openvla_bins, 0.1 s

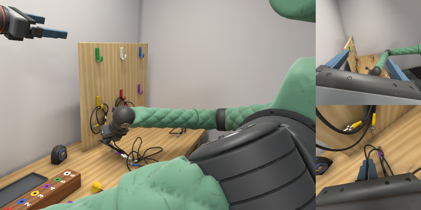R -230 162 1074, -46 56 69, 79 -10 60, 5. L -307 -224 679, 58 -12 80, 74 50 -46, 110. Base. Camera 522, 5 -96 -27

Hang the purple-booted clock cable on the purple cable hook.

138 113 124 129 132 134 1 128 128 128 128 128 128 255 128 128 128
